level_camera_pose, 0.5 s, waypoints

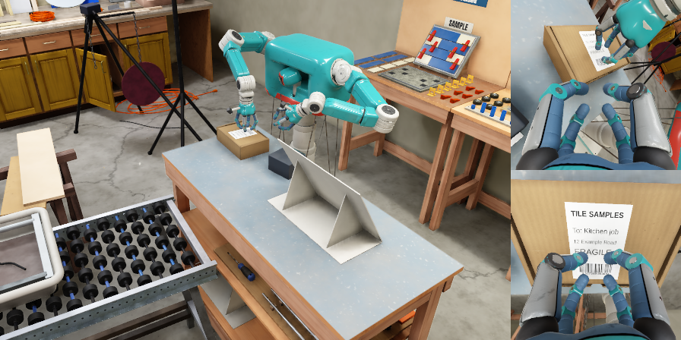R -40 975 1896, 0 100 1, 21 -1 98, 34, tips 0 -23 124, 23 0 123, 0 24 123, -23 0 123. L 102 914 1825, -70 61 37, -50 -79 35, 31, tips 0 22 123, 22 0 123, 0 -22 123, -21 0 123. Base. Camera 1067, 0 54 84, 100 0 0
R490744724500600501521499598034t500500500i500500500m500500500r500500500 L526728706430561537450421535031t500500500i500500500m500500500r500500500 B500500500

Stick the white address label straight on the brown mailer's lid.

R492750725500600501521499598034t500499500m500500499 L533725700430561537450421535031t500501500i501500500m500501499
